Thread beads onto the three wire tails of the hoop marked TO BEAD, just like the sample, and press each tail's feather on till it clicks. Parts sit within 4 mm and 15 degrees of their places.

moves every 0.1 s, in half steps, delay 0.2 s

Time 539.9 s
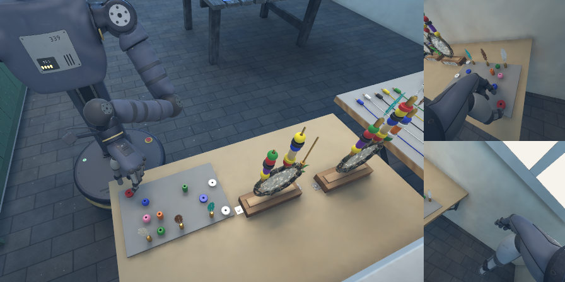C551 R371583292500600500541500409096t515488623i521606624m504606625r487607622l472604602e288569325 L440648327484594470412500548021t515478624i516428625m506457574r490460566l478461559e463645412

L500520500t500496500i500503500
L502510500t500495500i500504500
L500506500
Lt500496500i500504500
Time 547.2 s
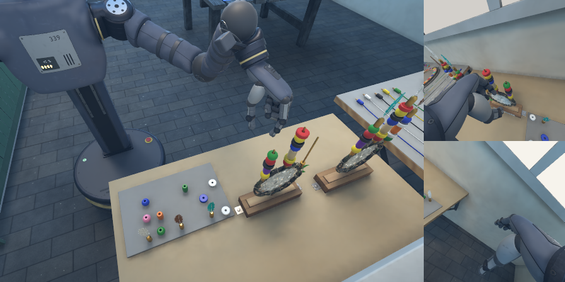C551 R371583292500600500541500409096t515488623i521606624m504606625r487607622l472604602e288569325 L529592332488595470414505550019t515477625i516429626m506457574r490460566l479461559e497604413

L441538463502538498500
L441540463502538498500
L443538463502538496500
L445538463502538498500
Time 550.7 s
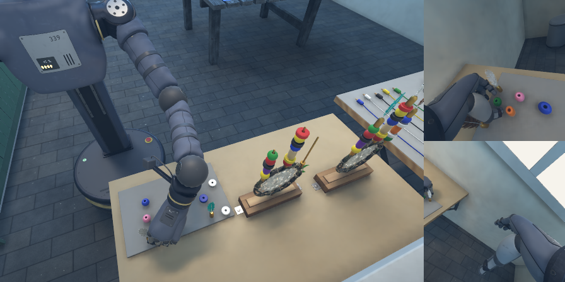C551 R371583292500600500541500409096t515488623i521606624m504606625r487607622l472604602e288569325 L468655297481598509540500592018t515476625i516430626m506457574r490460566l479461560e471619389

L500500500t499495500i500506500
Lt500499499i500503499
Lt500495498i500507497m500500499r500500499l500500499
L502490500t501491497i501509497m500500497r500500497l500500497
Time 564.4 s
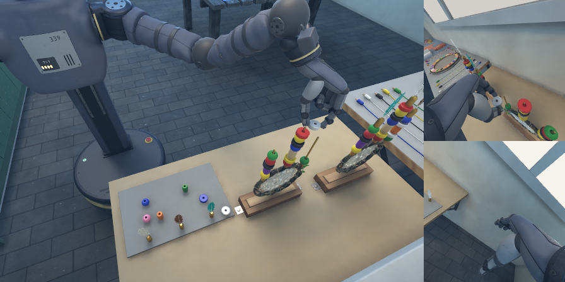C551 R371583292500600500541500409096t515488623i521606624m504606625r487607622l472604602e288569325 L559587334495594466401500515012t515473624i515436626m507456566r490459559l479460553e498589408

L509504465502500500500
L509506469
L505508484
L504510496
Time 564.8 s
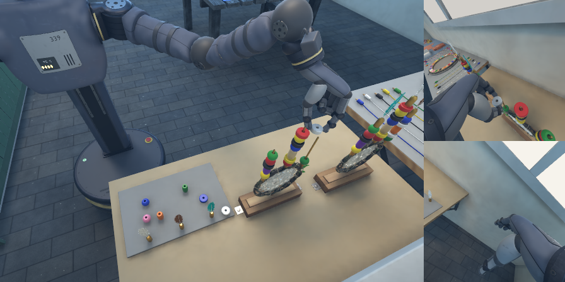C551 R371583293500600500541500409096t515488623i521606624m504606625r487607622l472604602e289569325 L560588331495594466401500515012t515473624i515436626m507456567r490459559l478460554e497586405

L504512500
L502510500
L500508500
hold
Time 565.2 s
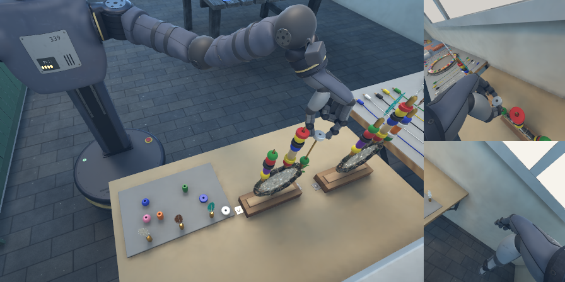C551 R371583293500600500541500409096t515488623i521606624m504606625r487607622l472604602e288569325 L561590329495594467401500515012t515473624i515436626m507456567r490459559l478460554e496585403

hold
hold
L500528500
L500558500
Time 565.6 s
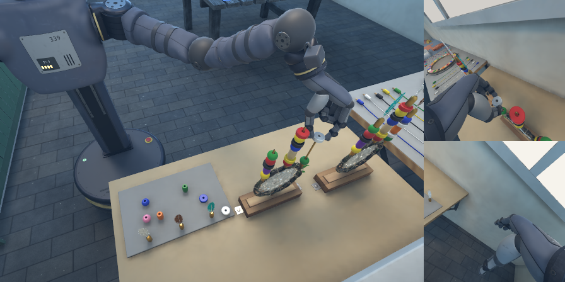C551 R371583292500600500541500409096t515488623i521606624m504606625r487607622l472604602e288569325 L561591329495594467401500515012t515473624i515436626m507456567r490459559l478460554e496586403

L502582500
L502584500t500497500m500500501r500500501
L500560500t500499500i500501500
L498528500t500501500i500499500m500500499r500500499
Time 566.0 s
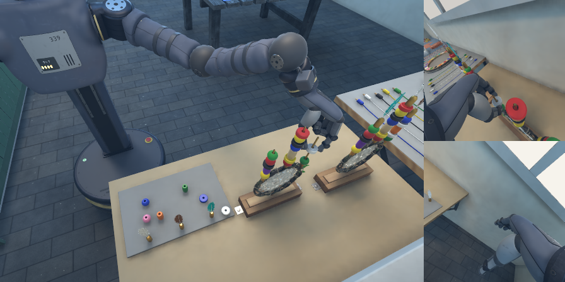C551 R371583292500600500541500409096t515488623i521606624m504606625r487607622l472604602e288569325 L562604328495594467401500515012t515473624i515436626m507456567r490459559l478460554e496594406

L498508500t500502500i500497500m500500499r500500499
L500502504t500503500i500496500e505498508
L499494514t500504500i500496500
L496488526t500503500i500495500m500500502r500500502l500500502
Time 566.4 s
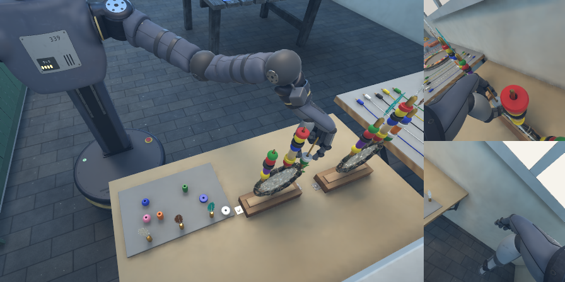C551 R371583292500600500541500409096t515488623i521606624m504606625r487607622l472604602e288569325 L561610328495594467401500515015t515475625i515434626m507456566r490459559l478460554e496599408

L490486545t500501500m500500506r500500503
L483486559r500500504
L459500557500504502500m499500505l500500502
L434514541500508502500t500497499i500503499r500501504l501501504
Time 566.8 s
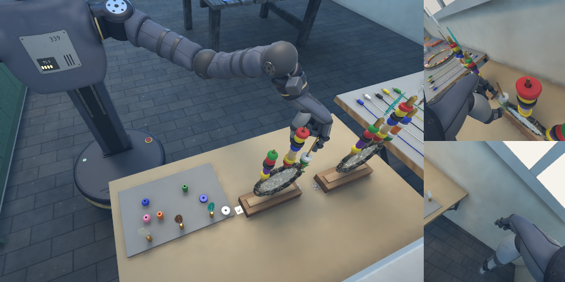C551 R371583292500600500541500409096t515488623i521606624m504606625r487607622l472604602e288569325 L560608336495594467401500515020t515478625i515429626m507457570r490459562l478460556e498601413

L415526513500514500500t500493499i500508499m500500501r500501502l501501502
L405532486500516500500t500497500i500503500m500500501r500501502l501500502
L400536470500516502500t500497499i500503499m500499500r499500500l501500500
L401536464500516502500t500501500i500499500m500500501r500500501l500500501
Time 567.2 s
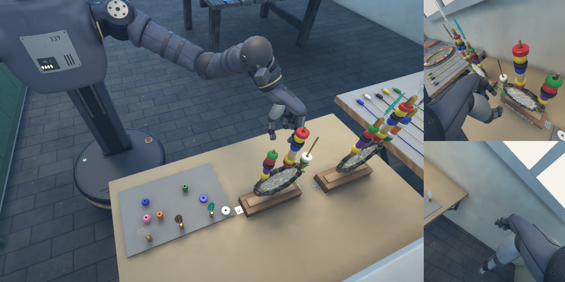C551 R371583293500600500541500409096t515488623i521606624m504606625r487607622l472604602e289569325 L548610342494594467402501520016t515475624i516432625m506457574r490460565l479461559e499610425

L405534462500516502500
L405534462502516502500e483526489
L407532460502518500500
L407534460500518500500i499500500
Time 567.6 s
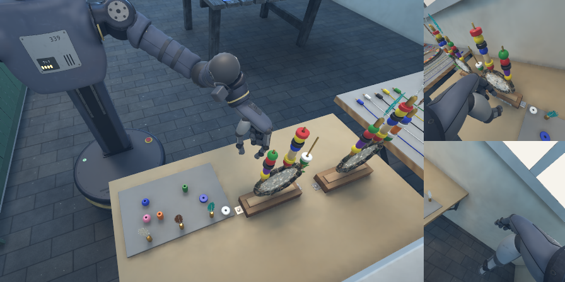C551 R371583292500600500541500409096t515488623i521606624m504606625r487607622l472604602e289569325 L527618335489594467405500531014t515473624i516433625m506457574r490460566l479461560e495618425

L407534458498516502500
L407534458500516500500
L407536458500516500500
L409536459500516500500
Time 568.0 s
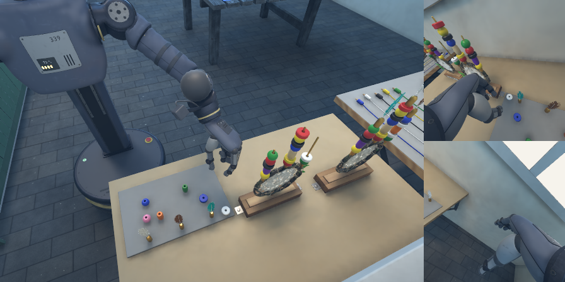C551 R371583292500600500541500409096t515488623i521606624m504606625r487607622l472604602e289569325 L505626326485594469410500544014t515474624i515432625m506457574r490460567l479461560e490624421

L409538459500516500500
L409540459500516500500
L411544459500516502500e466520475
L417546463500514502500e468518479
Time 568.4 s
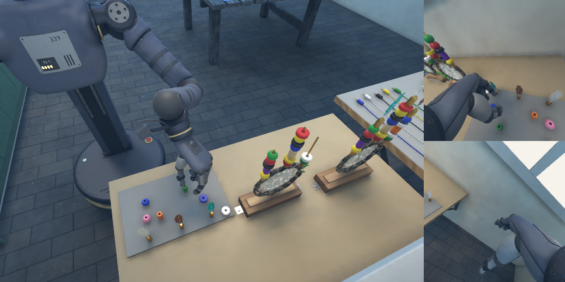C551 R371583292500600500541500409096t515488623i521606624m504606625r487607622l472604602e289569325 L485634317482594472416500554014t515474624i515432625m506457574r490460567l479461560e483629414

L438542473498510500500
L459536483500506500500
L481522490500504500500
L494510498
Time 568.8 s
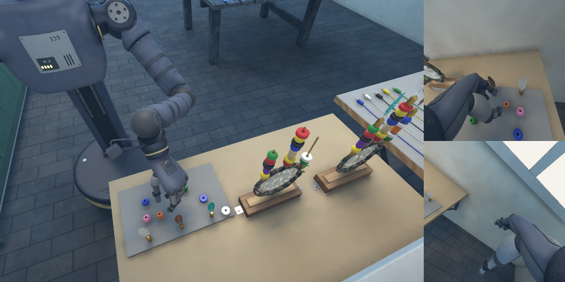C551 R371583292500600500541500409096t515488623i521606624m504606625r487607622l472604602e288569325 L469643310479594473421500562014t515474624i515432625m506457574r490460567l479461560e476633410

hold
hold
L500500500
hold
hold
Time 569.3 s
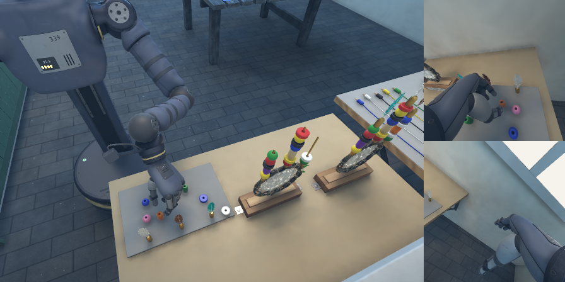C551 R371583292500600500541500409096t515488623i521606624m504606625r487607622l472604602e288569325 L467645309479594474422500563014t515474624i515432625m506457574r490460567l479461560e475635409

L496514494
L493526487
L493534489
L496534496
L498528500
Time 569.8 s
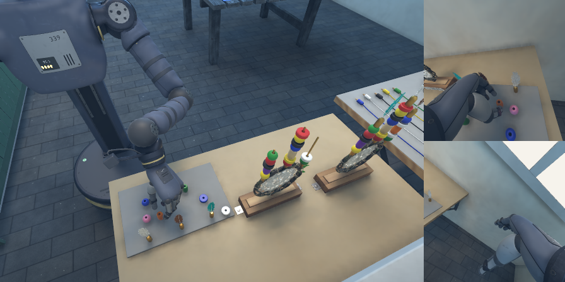C551 R371583292500600500541500409096t515488623i521606624m504606625r487607622l472604602e288569325 L467649308479594474422500563014t515474624i515432625m506457574r490460567l479461560e474636409

L500518500t500497500i500504500
Lt500496500i500505500
L500504500i501505500
Lt500497500i501505500
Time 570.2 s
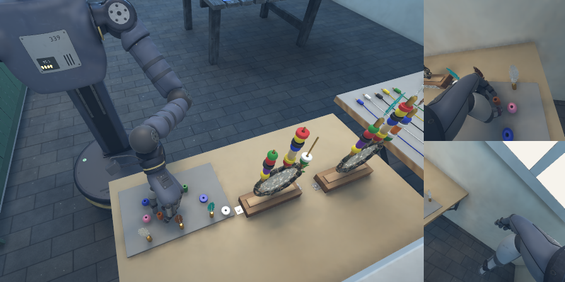C551 R371583292500600500541500409096t515488623i521606624m504606625r487607622l472604602e288569325 L466654307479594474422500563012t515473624i515434625m506457574r490460567l479461560e472637410

Lt500497500i501505500
Lt500497500i500505500
L500498502t500499500i500503499r500500499
L504490504t500495498i500506497m500500498r500500498l500500498
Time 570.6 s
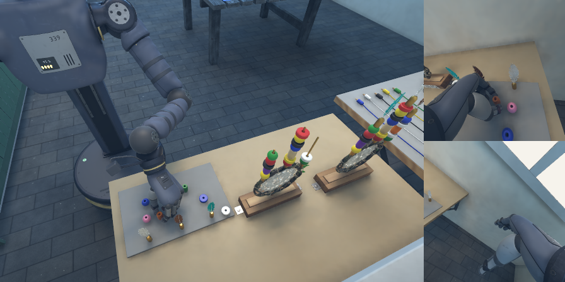C551 R371583292500600500541500409096t515488623i521606624m504606625r487607622l472604602e288569325 L466654307479594474422500563007t515470624i516439626m506457575r490460567l479461560e472638411

L509478509t500492498i501508497m500500497r500500497l501500497
L523456516500498500500t501492498i501506498m500500497r500500497
L536440523500496500500t501491498i501507498m500500497r500500497l501499497
L552432526500492500500m500500497r500500497e536472507
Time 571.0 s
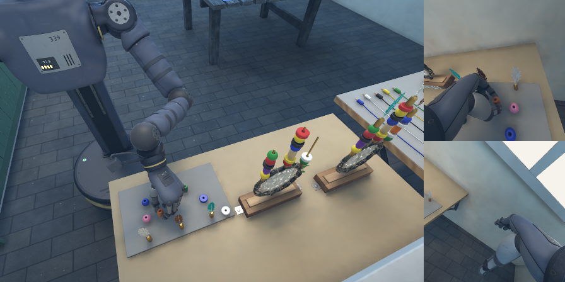C551 R371583292500600500541500409096t515488623i521606624m504606625r487607622l472604602e288569325 L468651309479594473422500563006t515469624i516441625m506457572r490460564l479461558e473637411

L564430529500488500500t501492498m500500497r500500497l500500498
L572432530500486500500m500500497r500500497l500500498
L576436528500486500500
L578440528500486500500m500500497r500499497l500499498
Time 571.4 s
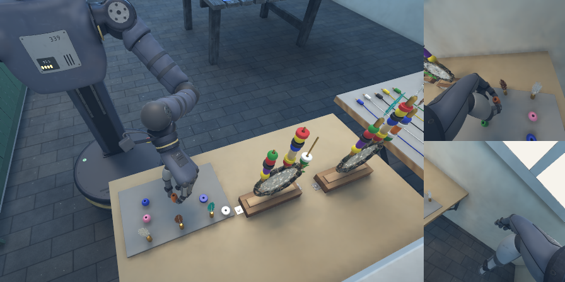C551 R371583292500600500541500409096t515488623i521606624m504606625r487607622l472604602e288569325 L479637314481594472418500557005t515469624i516441625m506456569r490460560l479460555e480632412

L582442529500484500500
L582446527502484500500m500500497l500499498
L584448525500486500500r499499499
L586450527500486500500
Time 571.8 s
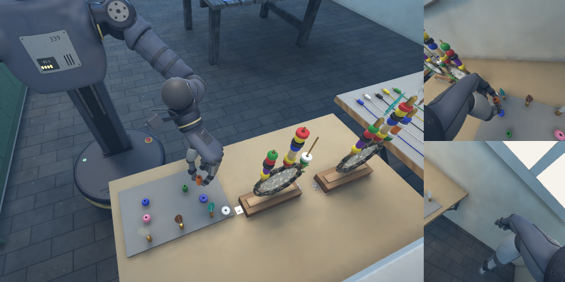C551 R371583292500600500541500409096t515488623i521606624m504606625r487607622l472604602e288569325 L497624320484594470412500548005t515469624i516441625m507456566r491459557l479459552e486625414

L586452527500484500500m500499498r499499499l500499499e529460510
L588452525500484498500
L588452525500484498500
L586452523500486500500r500498499
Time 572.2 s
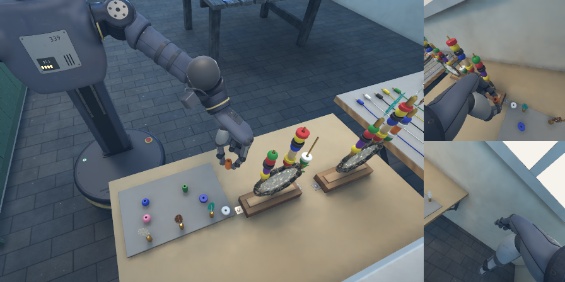C551 R371583292500600500541500409096t515488623i521606624m504606625r487607622l472604602e288569325 L515613326487594468407500538006t515469624i516441625m507456563r490458556l478458551e492618415

L586452523500486500500
L586450523500484500500
L587448521500484498500
L585448517500484498500
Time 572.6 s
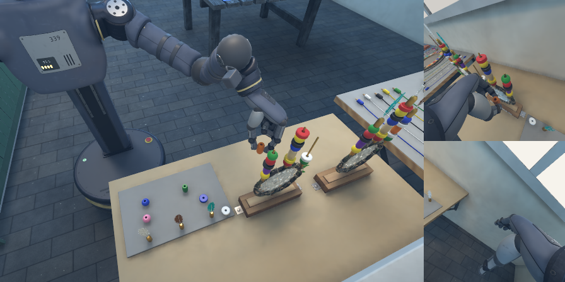C551 R371583292500600500541500409096t515488623i521606624m504606625r487607622l472604602e288569325 L534603331490594467404499528006t515469624i516441625m507455562r490457555l478458551e496609415

L583448515500486498500
L572450508500490500500
L558456501498494498500
L537468495
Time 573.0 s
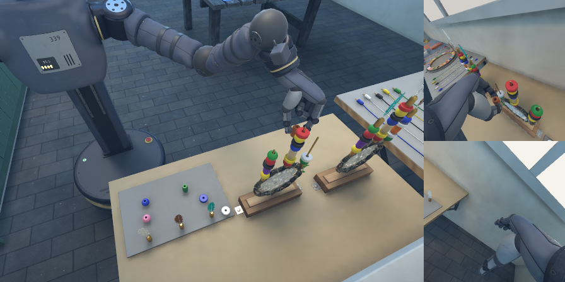C551 R371583292500600500541500409096t515488623i521606624m504606625r487607622l472604602e288569325 L552592335494594467401499517006t515469624i516441625m507455562r490457555l478458551e499597412

L521480494500498498500
L508490495
L502496496
hold
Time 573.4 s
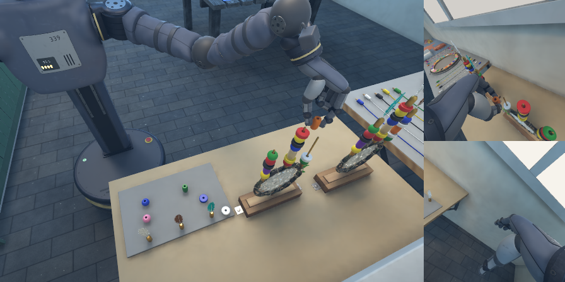C551 R371583292500600500541500409096t515488623i521606624m504606625r487607622l472604602e288569325 L560586334495594466401500515006t515469624i516441625m507455562r490457555l478458551e498588407

hold
hold
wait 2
L503502484500500502500
L507504468
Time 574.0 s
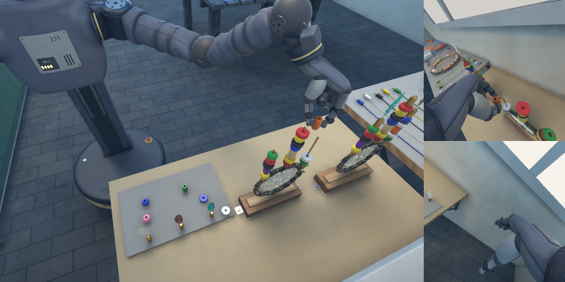C551 R371583292500600500541500409096t515488623i521606624m504606625r487607622l472604602e288569325 L560586333495594466401500515006t515469624i516441625m507455562r490457555l478458551e498587407

L506506472
L505508486
L506510496500500500500
L504512500
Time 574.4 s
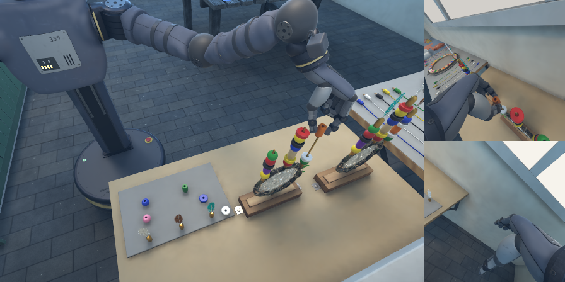C551 R371583292500600500541500409096t515488623i521606624m504606625r487607622l472604602e288569325 L561587328494594467401499515006t515469624i516441625m507455562r490457555l478458551e496584403

L500510500
L498506500
hold
hold
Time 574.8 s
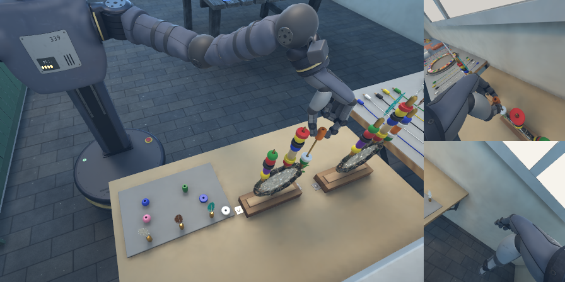C551 R371583292500600500541500409096t515488623i521606624m504606625r487607622l472604602e288569325 L561589328494594467401499515006t515469624i516441625m507455562r490457555l478458551e496584403

hold
L500524500
L500550500
L502570500
L502572500t501494499i501505499
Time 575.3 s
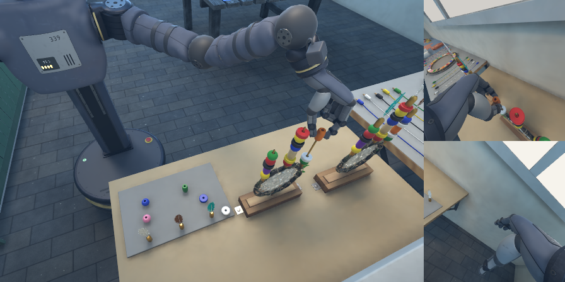C551 R371583292500600500541500409096t515488623i521606624m504606625r487607622l472604602e288569325 L561591328494594467401499515006t515469624i516441625m507455562r490457555l478458551e496586403

L500552500t500498500i500502500
L498524500t500501500i500499500
L500506502t500502500i500498500
Lt500503500i500497500
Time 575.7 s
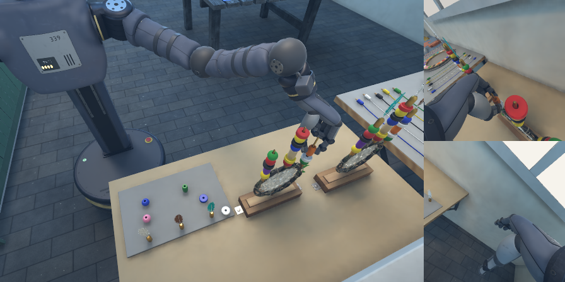C551 R371583292500600500541500409096t515488623i521606624m504606625r487607622l472604602e288569325 L562605328494594467401499515007t515469624i516440626m507455562r490457555l478458551e496595406

L501498514t500504500i499497500
L502496528t500502500i499496500m500501503r500502502l500501502
L500496548m500501504r500501504l500501503e518516546
L491498561i500497500m500501508r500502507l501502506
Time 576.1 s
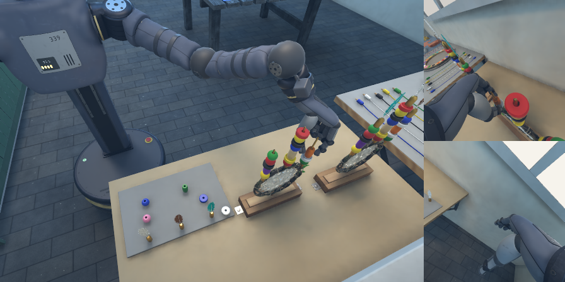C551 R371583292500600500541500409096t515488623i521606624m504606625r487607622l472604602e288569325 L562606329494594467401499515011t515472624i515437626m507455562r490457555l478458551e497596408

L469516560502502500500m500500505l501501503
L444534544504502500500t500503500i500497500r500500504
L427550512506504500500m500500502r500500502l500500502
L419558483506504498500i500498500r500500502
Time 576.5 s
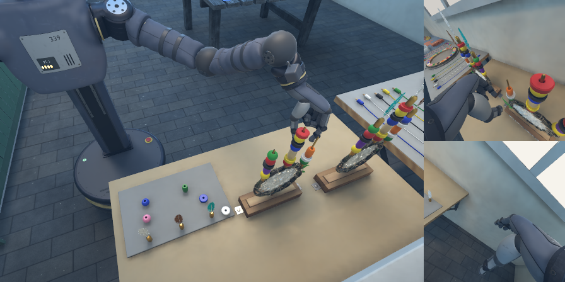C551 R371583293500600500541500409096t515488623i521606624m504606625r487607622l472604602e288569325 L559606341494594467401500515014t515473624i515433626m507457570r490459562l478460556e500603419

L417564465506504498500m499500502r500500502
L419564459506504500500m499500502r500500502l500500502
L423562456506504500500m500500502r500501501
L426562452506504498500m500500502
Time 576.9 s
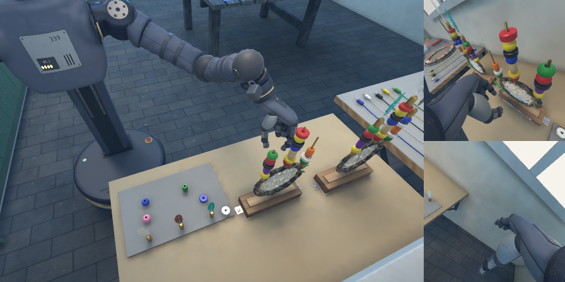C551 R371583292500600500541500409096t515488623i521606624m504606625r487607622l472604602e288569325 L543618340495595471402500518018t515476624i515430626m507457572r490459565l478460558e497613424

L426560448506506498500l501501501
L428560444506506498500e473522464
L437560439506504498500
L445556435506504498500
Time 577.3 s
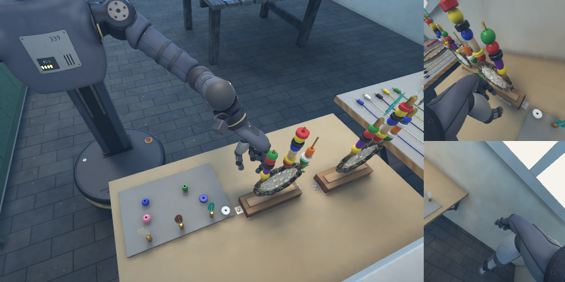C551 R371583292500600500541500409096t515488623i521606624m504606625r487607622l472604602e288569325 L527631330495597475402500521018t515476624i515430626m506457574r490460566l478460559e491621419

L459544440
L476530454502502500500
L490516475
L497506492
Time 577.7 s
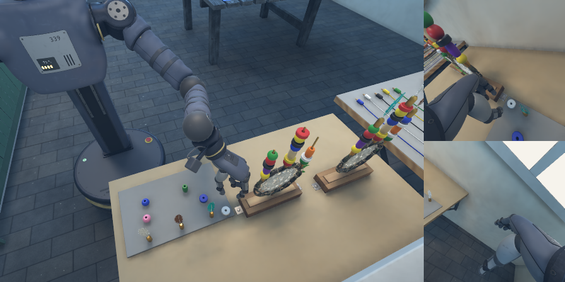C551 R371583292500600500541500409096t515488623i521606624m504606625r487607622l472604602e289569325 L515643317495598479403500524018t515476624i515430626m506457574r490460566l479461560e485624409

hold
hold
hold
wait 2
L498516496
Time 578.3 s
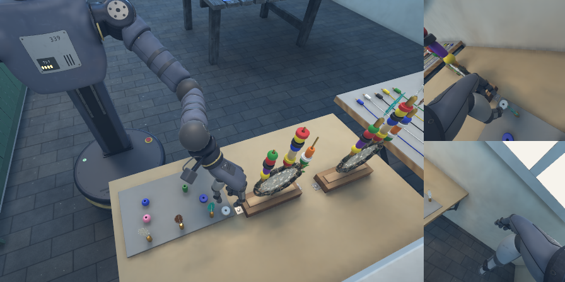C551 R371583292500600500541500409096t515488623i521606624m504606625r487607622l472604602e289569325 L513645313495598480403500524018t515476624i515430626m506457574r490460566l479461560e483624406

L499532492
L498542494
L500542498
L498536500
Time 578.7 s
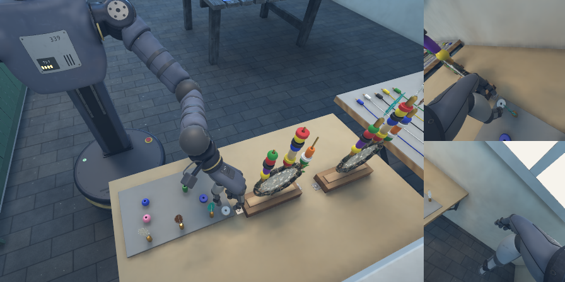C551 R371583292500600500541500409096t515488623i521606624m504606625r487607622l472604602e289569325 L513649312495598480403500524018t515476624i515430626m506457574r490460566l479461560e482625406

L498524498
L500512500
hold
hold
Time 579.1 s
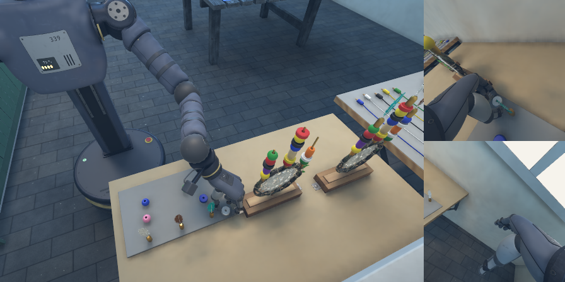C551 R371583292500600500541500409096t515488623i521606624m504606625r487607622l472604602e289569325 L513656312495598480403500524018t514476624i515430626m506457574r490460566l479461560e480627406

L500504500
Lt500496500i500505500
Lt500495500i500506500
L500502500i500506500
Lt500495500i500508499
Lt500496500i500509499
Lt500499500i500505499
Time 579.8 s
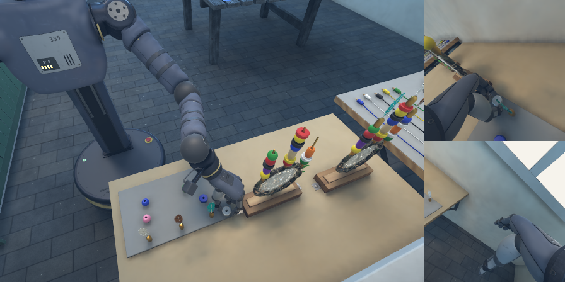C551 R371583292500600500541500409096t515488623i521606624m504606625r487607622l472604602e289569325 L513656312495598480403500524013t515472624i515432626m506457574r490460566l479461560e480627406

Lt500495499i501508498m500500499r500500499l500500499
Lt501491497i502511496m500500497r500500497l500500497
L500502502i502510497l501500497
L502492506t501491498i502511498m500500497r500500497
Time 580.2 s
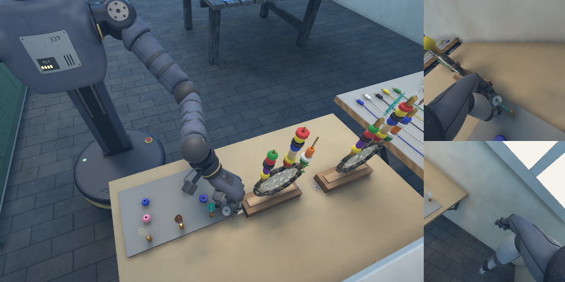C551 R371583292500600500541500409096t515488623i521606624m504606625r487607622l472604602e289569325 L513656312495598480403500524011t515472625i515434626m506457574r490460566l479461560e480627406

L503478510m500500497r500500497l501499497
L510454521m500500497
L516434531500498500500i501510497m500500497r500500497l500500498e527480518
L525422542m500500497r500499497l500500498e534472523
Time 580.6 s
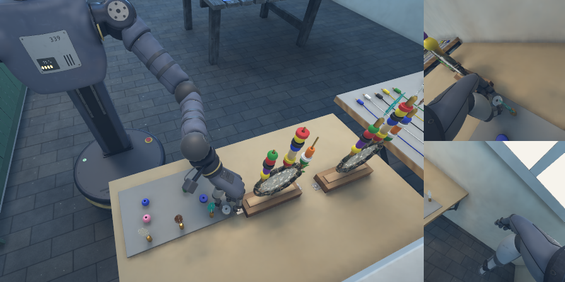C551 R371583292500600500541500409096t515488623i521606624m504606625r487607622l472604602e289569325 L513654313495598480403500524011t515472625i516436626m506457570r490460562l479461556e481627407

L530420549500498500500
L538418551500498500500m500500497r500499498l500499498
L542420554500496500500
L546424554
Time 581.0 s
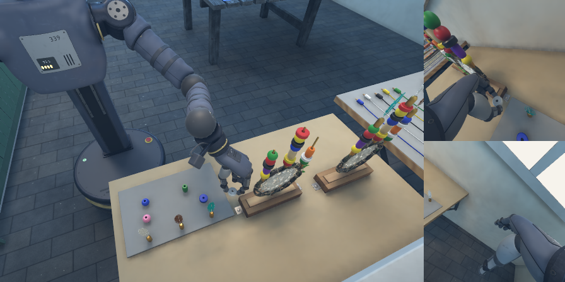C551 R371583292500600500541500409096t515488623i521606624m504606625r487607622l472604602e288569325 L518639321495598479403500523011t515472625i515436626m506457566r490460558l479460553e487622412

L548426554502498500500m500499499r500499499l500499499
L550428556502496500500
L550430556
L554428553500496500500t501489497m500499499r499499499
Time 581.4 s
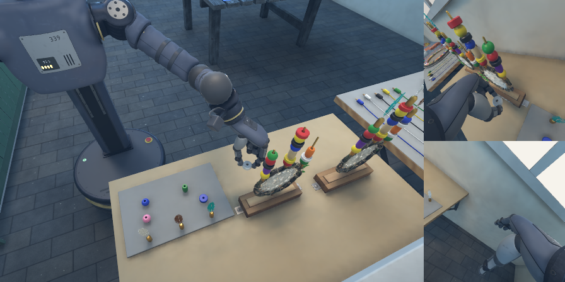C551 R371583292500600500541500409096t515488623i521606624m504606625r487607622l472604602e288569325 L528622333496598480402500521011t515472625i515436626m506456564r490459557l478459552e494616417

L559428545
L562426533500496500500
L563426519
L565428493500496500500t501491498i501508498r500499500
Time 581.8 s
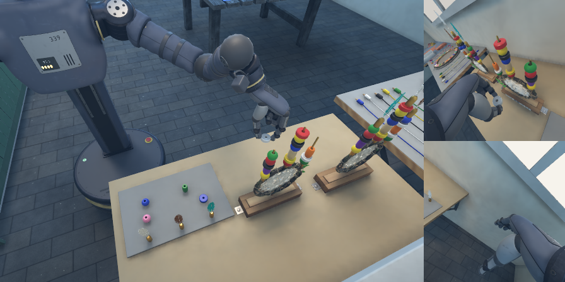C551 R371583292500600500541500409096t515488623i521606624m504606625r487607622l472604602e288569325 L539607344496598480402500518011t515472624i515436626m506455563r490458556l478458551e499608421

L565436469t501492498m500500501
L552452452t500493498i501507498m500501502r500500502l501500501
L536470449500498498500t500492498i501508498
L522484458t500490498i501509498
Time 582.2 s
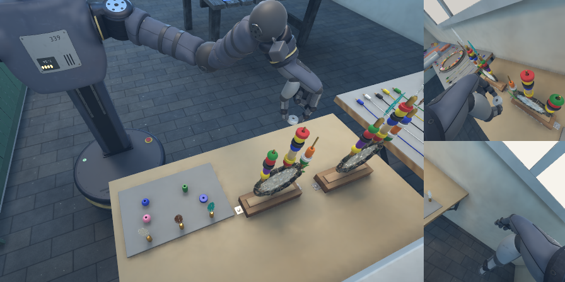C551 R371583293500600500541500409096t515488623i521606624m504606625r487607622l472604602e288569325 L553592343496598480401499516011t516472624i515436626m506455563r490457556l478458551e500594413

L512492473i501510498r500500499
L505498486t500489497m500499499l500500499
L503500492t501490497i502511497
Lr500499499
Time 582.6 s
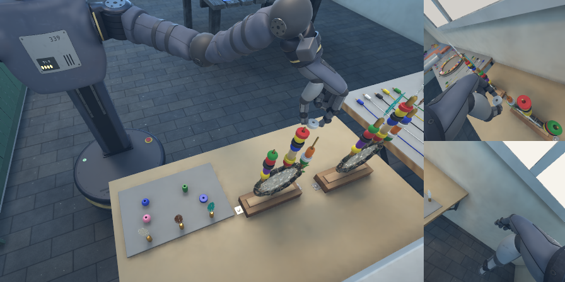C551 R371583292500600500541500409096t515488623i521606624m504606625r487607622l472604602e288569325 L559587335496598480401499515011t515471624i515435626m507456564r490458558l479458552e497583404

L500498498t500492498i501510497
Lt500495499i500506498m500500501r500500501l500500501
Lm500501502r500501502l500501502
Lt500494499i501506499m500501503r500501503
